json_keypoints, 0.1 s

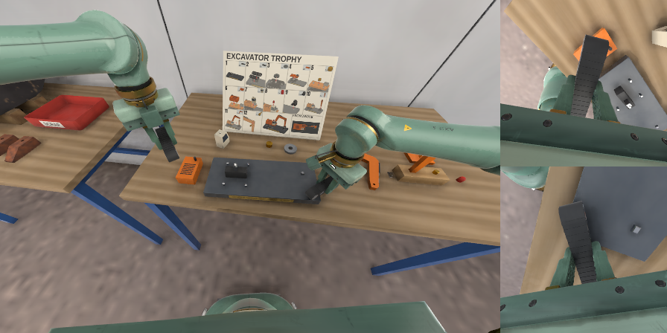R 426 -240 58, 0 0 -100, 89 45 0, 25. L 506 199 181, 0 -1 -100, 48 -88 1, 25. Base. Camera 170 -2 479, 63 -4 -78, -5 -100 0
{"right": {"points": [425.7, -239.7, 177.8, 405.5, -250.1, 57.8, 445.8, -229.5, 57.7]}, "left": {"points": [506.0, 200.6, 300.6, 517.3, 179.3, 180.8, 495.6, 219.1, 180.3]}, "base": [0.0, 0.0, 0.000]}

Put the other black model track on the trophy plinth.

{"right": {"points": [426.1, -241.6, 177.2, 417.2, -245.9, 57.2, 435.2, -236.7, 57.2]}, "left": {"points": [506.4, 198.4, 301.1, 515.2, 181.8, 181.2, 498.1, 213.1, 181.0]}, "base": [-16.8, 11.3, 0.057]}
